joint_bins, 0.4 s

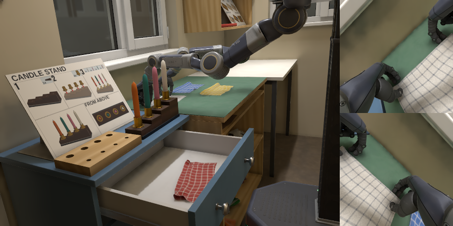R joints 2 63 -46 36 28 -56 21, 719 -81 776, -3 0 -100, 99 10 -3, 24, tips 15 28 124, 24 69 126, 6 64 125, -10 40 66, -21 39 59. L joints 2 62 -29 30 26 -54 0, 734 119 776, -3 0 -100, -98 21 3, 21, tips 15 -31 125, 24 -68 126, 6 -65 125, -10 -40 66, -22 -39 60. Torso joints 506. Base. Camera 22 1285 1121, 43 -86 -29, -90 -43 -8

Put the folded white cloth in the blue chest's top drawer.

133 122 126 141 123 126 132 29 128 131 128 128 125 128 128 123 128 128 128 128 128 128 128 132 120 126 143 124 125 132 18 128 124 128 128 133 128 128 132 128 128 128 128 128 128 128 128 128 128 128
